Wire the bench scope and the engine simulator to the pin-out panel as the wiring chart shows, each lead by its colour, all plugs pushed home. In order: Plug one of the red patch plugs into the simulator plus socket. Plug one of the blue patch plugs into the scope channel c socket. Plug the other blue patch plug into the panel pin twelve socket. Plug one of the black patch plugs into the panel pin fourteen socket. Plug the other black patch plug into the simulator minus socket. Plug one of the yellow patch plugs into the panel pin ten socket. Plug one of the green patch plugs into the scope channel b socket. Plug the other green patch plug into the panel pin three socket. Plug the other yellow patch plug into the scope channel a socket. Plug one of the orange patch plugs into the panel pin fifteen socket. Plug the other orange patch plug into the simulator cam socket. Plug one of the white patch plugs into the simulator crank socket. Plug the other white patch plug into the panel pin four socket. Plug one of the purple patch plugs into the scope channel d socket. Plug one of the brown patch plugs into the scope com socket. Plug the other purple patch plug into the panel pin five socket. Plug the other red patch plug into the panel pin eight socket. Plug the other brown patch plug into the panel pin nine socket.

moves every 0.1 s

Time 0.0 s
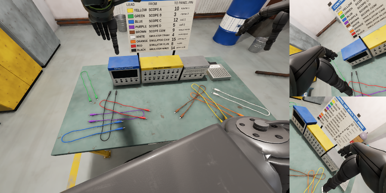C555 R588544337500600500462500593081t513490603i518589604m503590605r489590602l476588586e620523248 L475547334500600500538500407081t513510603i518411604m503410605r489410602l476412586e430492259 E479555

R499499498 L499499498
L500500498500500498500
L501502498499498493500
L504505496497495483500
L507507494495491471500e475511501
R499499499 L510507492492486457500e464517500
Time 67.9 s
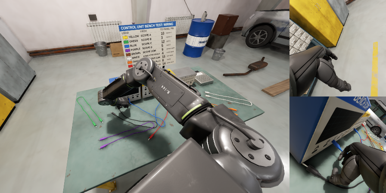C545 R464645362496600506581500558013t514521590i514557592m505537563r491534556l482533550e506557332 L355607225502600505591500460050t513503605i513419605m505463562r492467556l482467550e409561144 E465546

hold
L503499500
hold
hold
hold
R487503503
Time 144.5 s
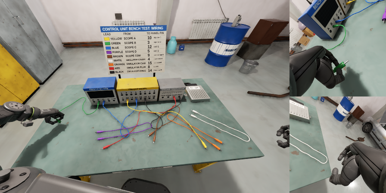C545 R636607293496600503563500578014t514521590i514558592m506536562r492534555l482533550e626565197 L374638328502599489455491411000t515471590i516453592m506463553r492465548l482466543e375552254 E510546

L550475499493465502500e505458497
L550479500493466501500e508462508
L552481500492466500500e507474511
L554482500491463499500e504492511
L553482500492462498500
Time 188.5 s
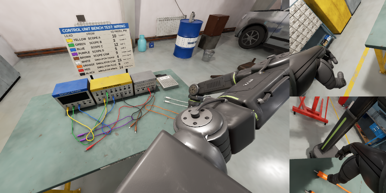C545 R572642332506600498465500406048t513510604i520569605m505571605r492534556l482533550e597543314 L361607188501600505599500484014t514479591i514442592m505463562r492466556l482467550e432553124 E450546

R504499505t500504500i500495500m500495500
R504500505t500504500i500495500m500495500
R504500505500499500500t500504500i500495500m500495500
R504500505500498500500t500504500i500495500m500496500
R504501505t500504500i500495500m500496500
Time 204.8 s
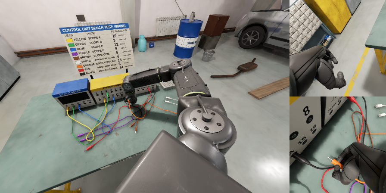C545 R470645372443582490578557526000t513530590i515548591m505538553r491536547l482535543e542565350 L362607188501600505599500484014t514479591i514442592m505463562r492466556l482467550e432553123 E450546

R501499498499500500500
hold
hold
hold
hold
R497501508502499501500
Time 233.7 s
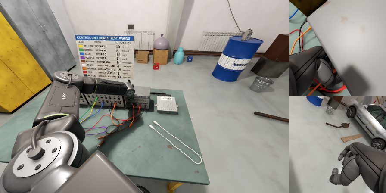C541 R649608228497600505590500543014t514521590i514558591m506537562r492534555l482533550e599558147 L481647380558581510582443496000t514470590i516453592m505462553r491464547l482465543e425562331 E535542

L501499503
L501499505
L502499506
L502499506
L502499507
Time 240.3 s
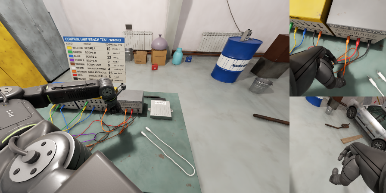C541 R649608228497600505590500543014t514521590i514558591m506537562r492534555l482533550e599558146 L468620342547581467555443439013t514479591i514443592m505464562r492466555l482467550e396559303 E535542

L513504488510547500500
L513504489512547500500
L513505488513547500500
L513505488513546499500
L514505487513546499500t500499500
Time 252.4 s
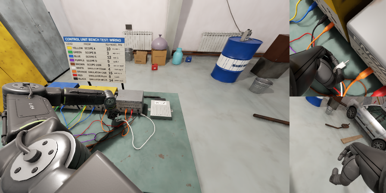C541 R649608228497600505590500543014t514521590i514558591m506537562r492534555l482533550e599558146 L456647360558582504582442495001t515470590i516453591m505462552r491464547l482465543e402561312 E535542

L501499515
L501499511
L500500508
L500500506
L500499506
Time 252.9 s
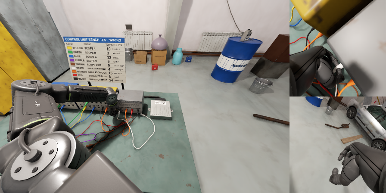C541 R649608228497600505590500543014t514521590i514558591m506537562r492534555l482533550e599558146 L457647365558582504582443495001t515471590i516453591m505462552r491464547l482465543e405561315 E535542

L500499506
L501499506
L501499507
hold
hold
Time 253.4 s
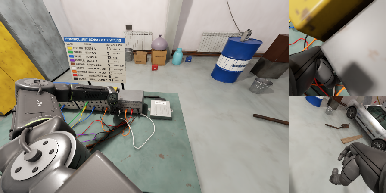C541 R649608228497600505590500543014t514521590i514558591m506537562r492534555l482533550e600558147 L457647368557582504582443495001t515470589i516453591m505462552r491464547l482465543e406561317 E535542

hold
L501499503
L502499505
L502499506
L503499506
L503499507
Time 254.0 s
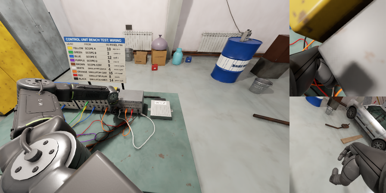C541 R649608229498600505590500543014t514521590i514558591m506537562r492534555l482533550e600558147 L457647369557582504582443495000t514470589i516453591m505462552r491464547l482465543e407561318 E535542

L503499507
L503498508
hold
L502499506
L501499506
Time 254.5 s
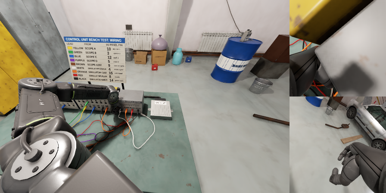C541 R649608229498600505590500543014t514521590i514558591m506537562r492534555l482533550e600558147 L458647370557582504582443495000t514470589i516453591m505462552r491464547l482465543e408561319 E535542

L502499506
hold
Lt505481489
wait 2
L501499502t503490496i503512492
L500499499t500499500i500501500
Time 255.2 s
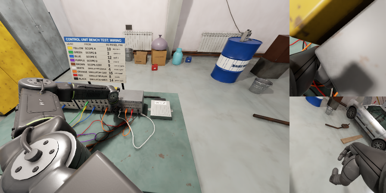C541 R649608229498600505590500543014t514521590i514558591m506537562r492534555l482533550e600558147 L457647370558582504582443495001t514470589i515452592m505462552r491464547l482465543e408561319 E535542

L500500498t500501500i500499500
L500499498t500502500i500499500
L497495497t500502499i500499499
L493489494500501500500t500503500i500498500
L488481486500505502500t500507500i499492499m500501504r500500501l500502502
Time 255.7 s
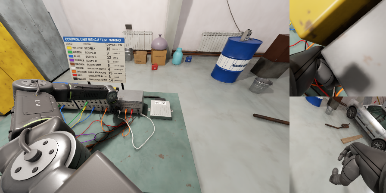C542 R649608228497600505590500543014t514521590i514558591m506537562r492534555l482533550e599558146 L455645368557582504582443494006t513474589i515449592m505462552r491464547l482465543e405560316 E535542

L485474476500510504500t500506501m500501505r500502505l500501502
L484466462500515506500m500500505r500501504l501502504
L485461452500517507500t501501501m500500505
L488463452500517507500m500500504r500500502l500500501
Re501500500 L492471460500514507500m500501504l500500501e483495471
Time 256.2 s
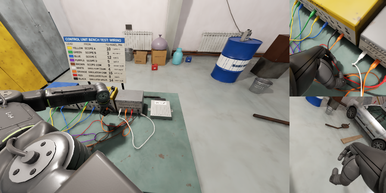C541 R649608228497600505590500543014t514521590i514558591m506537562r492534555l482533550e600558147 L450630351549587493583451475014t514479590i514442591m505463560r491465552l482467547e394561301 E535542

L496483475499509504500r500500502l500500501e491493485
L498493488499505502500
Lr500500502l500500501
Ll500500501
Ll500500501
L499497499l501500501
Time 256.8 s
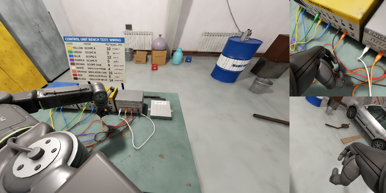C541 R649608228498600505590500543014t514521590i514558591m506537562r492534555l482533550e599559146 L449627346546588489583453470014t514479591i514442591m505464562r491466555l482467549e392559296 E535542

Re501500500 L499484499r500501501l501500501e500489499
Re501500500 L499470499e500476498
L500461499l500500501e501466498
L501462499e502467498
L501473500e503476499
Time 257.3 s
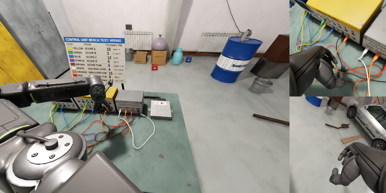C541 R649609228497600505590500543014t514521590i514558591m506537562r492534555l482533550e599559146 L448616346546588490583453471014t514479591i514442591m505464562r491466556l482467550e392550295 E535542

Re501497500
L500496500
hold
hold
hold
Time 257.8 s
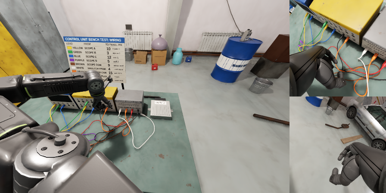C541 R649608228498600505590500543014t514521590i514558591m506537562r492534555l482533550e600558146 L449612346546588489583453471014t514479591i514442591m505464562r491466556l482467550e392546295 E535542

B499504502
B498510505
B496517509
B493524512
B491531515
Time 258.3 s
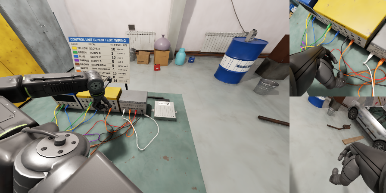C541 R649609229497600505590500543014t514521590i514558591m506537562r492534555l482533550e598558147 L448612346546588489583453471014t514479591i514442591m505464562r491466556l482467550e391546295 E535542

B490537519
B488543522
B486549525
B485554527
B483558529
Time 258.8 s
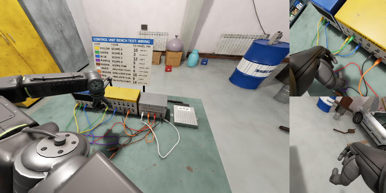C541 R649608228497600505590500543014t514521590i514558591m506537562r492534555l482533550e599558147 L448612346546588489583453471014t514479591i514442591m505464562r491466556l482467550e392546295 E535542

B482562531
B481565533
B480567535
B480569535
B480570535
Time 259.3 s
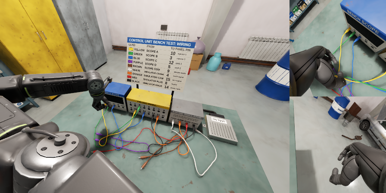C541 R649608228497600505590500543014t514521590i514558591m506537562r492534555l482533550e599558146 L449612346546588489583453471014t514479591i514442591m505464562r491466556l482467550e392546295 E535542

B479570535
B479569536
B480568535
B481567534
B482564532
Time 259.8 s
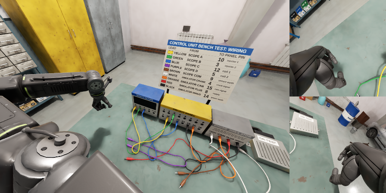C541 R649608228498600505590500543014t514521590i514558591m506537562r492534555l482533550e600558146 L449612346546588489583453471014t514479591i514442591m505464562r491466556l482467550e393546295 E535542

B483560531
B484556529
B485552526
B486546523
B488540520
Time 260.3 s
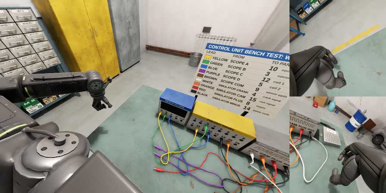C542 R650608228498600505590500543014t514521590i514558591m506537562r492534555l482533550e600558146 L449612346546588489583452471014t514479591i514442591m505464562r491466556l482467550e393546295 E535542

B491534517
B493528514
B494521511
B496514507
B498507504
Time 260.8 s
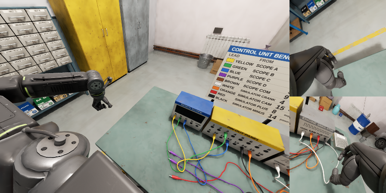C542 R650608228498600505590500543014t514521590i514558591m506537562r492534555l482533550e600558146 L449612346547588489583452471014t514479591i514442591m505464562r491466556l482467550e393546295 E535542

hold
hold
hold
hold
hold
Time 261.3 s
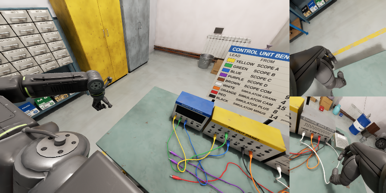C541 R649608228497600505590500543014t514521590i514558591m506537562r492534555l482533550e599558147 L449612346546588489583453471014t514479591i514442591m505464562r491466556l482467550e392546295 E535542

E496500
E477502
E446506
E413509
E389511
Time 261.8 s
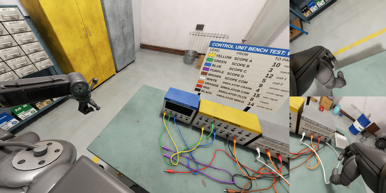C543 R647608255497600504581500559014t514521590i514558591m506537562r492534555l482533550e613558165 L429611335547588498587453486014t514479591i514442591m505464562r491466556l482467550e382545275 E525543

E383512
E395511
E424508
hold
hold
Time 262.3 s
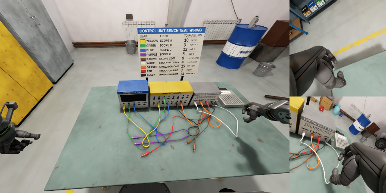C545 R618607322495600502543500590014t514521590i514558591m506537562r492534555l482533550e630557226 L388610287543588521583453529014t514479591i514442591m505464562r491466556l482467550e376544212 E496546

hold
hold
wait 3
Rt500499501i500501502m500500501
Rt501495507i500507509m499500510
Rt500484513i501519513m498510528
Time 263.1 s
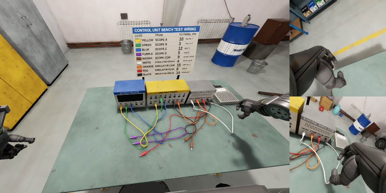C546 R616607324495600502541500591019t514518595i514563598m505536568r492534555l482533550e630557229 L387610285542588522583453531014t514479591i514442591m505464562r491466556l482467550e376544209 E495546

Rt502476512i503525510m499535539
Rt499474506i505522504m500546532
Rt498483501i505512500m501542515
Ri503505499m502524502
Rm501510499
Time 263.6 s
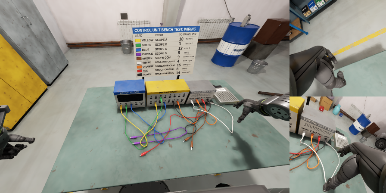C546 R616607324495600502541500591081t513490603i520588605m505588606r492534555l482533550e630557229 L387610285542588522583453531014t514479591i514442591m505464562r491466556l482467550e376544209 E495546

hold
R505502503500503500500t500509501i500496501m500494500 L500497499500505502500
R515507510500509500500t500515501i500491500m500488500 L499492498499514505500e502493501
R526515519500515500500t500515501i500490500m500488500 L495488501498525509500e502487502
R536523527500520499500t500512500m500488500 L490487507498533512500e502483506
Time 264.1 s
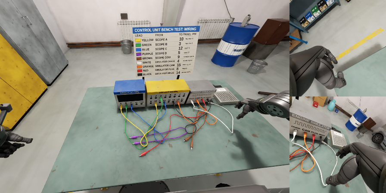C546 R622610329495600502552501586060t513504605i519576606m505577605r492534555l482533550e631557233 L386608285539591512590459514014t514479591i514442591m505464562r491466556l482467550e377542210 E495546

R542529532500522499500t500512500i500492499m500488500 L487490514499537514500e502480509
R543533534500523499500t500513500i500489500m500488500 L485494518501539515500e503478510
R543535534500524499500t500513500i500489500m500488500 L485497520503539515500e503481507
R541536534500524498500t500510500i500488500m500488500 L485498520506540515500e504485502
R540537534500524498500t500505500i500488500m500490500 L486500520508540514500
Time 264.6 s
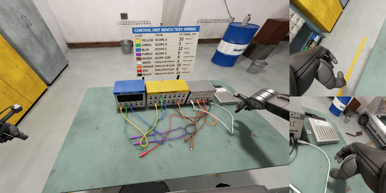C546 R640626344496600503578502562026t513522605i519561606m505559605r492534555l482533550e630558253 L378606292519598496589481458014t514479591i514442591m505464562r491466556l482467550e377534213 E495546

R537538535500524498500t500503500i500494500m500495500 L486501519509540513500
R531536533500522498500t500503500i500494500m500497500 L487501517509537511500
R522532528500519498500t500505499i500498499m500498499 L488501514509531509500
R512523519501514498500t500501500i500498500m500499500 L492501509507522506500
R505512510t500501500 L495501503505512503500
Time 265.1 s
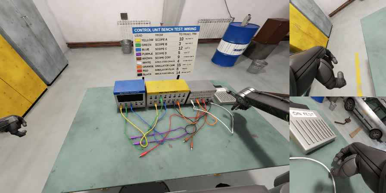C546 R651640356498600503593501537016t513525604i519554605m505554605r492534555l482533550e622564276 L373607299504600502560499420014t514479591i514442591m505464562r491466556l482467550e379532210 E495546

Rt500499500
hold
hold
R500500499
R500504501
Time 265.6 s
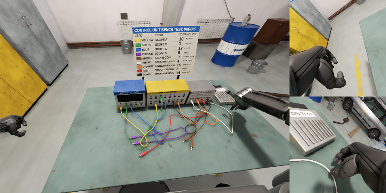C546 R651640357499600503593500536017t513525604i519554606m505554605r492534555l482533550e621564278 L373607299504600503558500419014t514479591i514442591m505464562r491466556l482467550e379532210 E495546

R500511505
R500517507
R500520507
R500518504
R499515502
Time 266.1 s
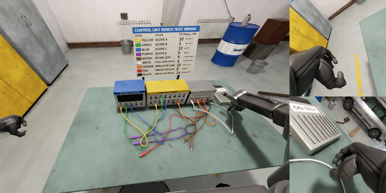C546 R651648360499600503593500536017t513525604i519554606m505554605r492534555l482533550e617569283 L373607299504600503558500419014t514479591i514442591m505464562r491466556l482467550e379532210 E495546

R500511499 L500499499
R500507499
R500504499
R500502499
hold
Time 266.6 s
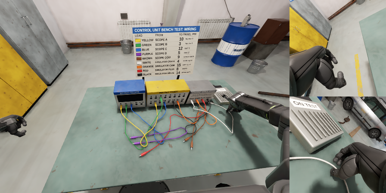C546 R652651360499600503593500536017t513525604i519554606m505554605r492534555l482533550e616571285 L373607299504600503558500419014t514479591i514442591m505464562r491466556l482467550e379532210 E495546

hold
Rt500504500i500494500m500495500
hold
Rt500504500i500493499m500495500
Rt500504500i500492499m500495500
Rt500504500m500495500
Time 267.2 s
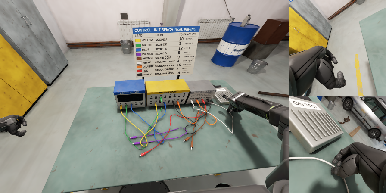C546 R651651360499600503593500536006t513529604i520547605m505548605r492534555l482533550e616571285 L373607300504600503558500419014t514479591i514442591m505464562r491466556l482467550e379532210 E495546

Rt500504500i500495500m500495500
Rt500505500i500495500m500495500
Rt500505500i500495499m500495500
Rt500506500i500495499m500495500
Rt500507499
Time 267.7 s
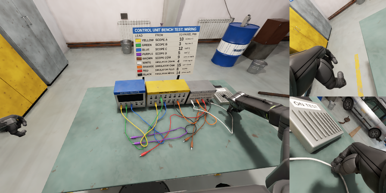C546 R651650360499600503593500536000t513532606i520539605m506541606r492534555l482533550e616571285 L373607300504600503558500419014t514479591i514442591m505464562r491466556l482467550e379532210 E495546

Rt500509499
Rt500509497i499497499m499497498
Rt501515495i498495498m499494497r500500498l500500499
Rt502522492i497493497m499490495l501500498
Ri497493497r500500498
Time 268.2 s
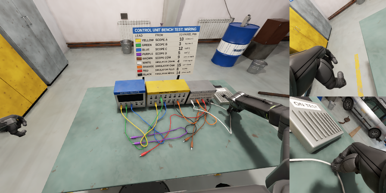C546 R651650360499600503593500536000t511534606i520537604m504541606r492534554l482533549e616570285 L373607300504600503558500419014t514479591i514442591m505464562r491466556l482467550e379532210 E495546

Rr500500498l501501498
Rr500500498l501500498
Rt504518493r500500498l500500498
Rr500500498l500500498
Rr500500498l500500498
R502501496r500500498
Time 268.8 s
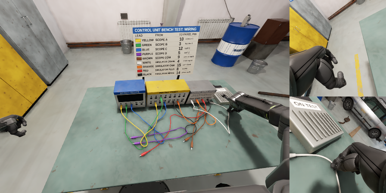C546 R651650360499600503593500536000t510537605i520536603m502539606r492534550l482533545e616570285 L373607299504600503558500419014t514479591i514442591m505464562r491466556l482467550e379532210 E495546

R506499490r500500498l500501498
R510496483r500501498
R514492476i497496498
R516491473l500501499
R516493471r499501499
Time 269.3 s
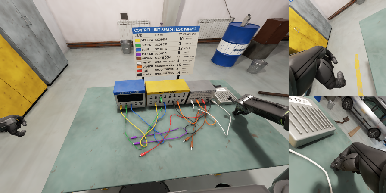C546 R656648352499600504593499536000t511541604i519538604m503536604r492535548l482535543e621568277 L373607299504600503558500419014t514479591i514442591m505464562r491466556l482467550e379532210 E495546

R516497471i498494497
R516500471
R517501472t501496501i501504501m503506501r500500502l500499502
R517502472r500499504l500499504
R517502471m502504501r500498506l501498505
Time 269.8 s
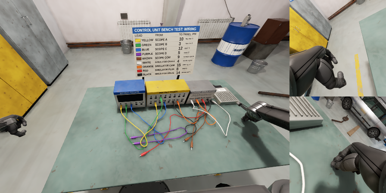C546 R664649339499600503593500536000t513542603i521541605m505540605r491535550l482534545e626565268 L373607299504600503558500419014t514479591i514442591m505464562r491466556l482467550e379532210 E495546

R516502471t500498500i499500500m501501500r500499504
R516502471t499497500m500501500 L500500499
R516503471t498497500i500500501r500500501l500500501
R515502473t498497500
R513501477t498498500m500501501
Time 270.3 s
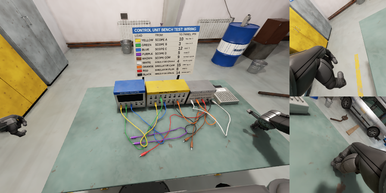C546 R671650327499600503593500536000t513541602i521541605m505540604r491534554l482533548e628563259 L373607300504600503558500419014t514479591i514442591m505464562r491466556l482467550e379532210 E495546

R509501484t498497500i501501500r500500499
R505500491m499501501l500501499
Rt497498499
hold
Rr500500499
Ri502503501l501500499
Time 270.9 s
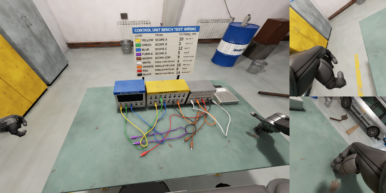C546 R673650324499600503593500536000t512540601i521539605m504538604r492534552l482534547e629562257 L373607300504600503558500419014t514479591i514442591m505464562r491466556l482467550e379532210 E495546

Rt497496501i503505502m499504502
Rt497486502i504513503m500513503r500500501l500500501
Rt496476502i504523504m500523504r500500502
Rt497474501i500521501m500524502r500500504
Ri498512499r500500502l500500501
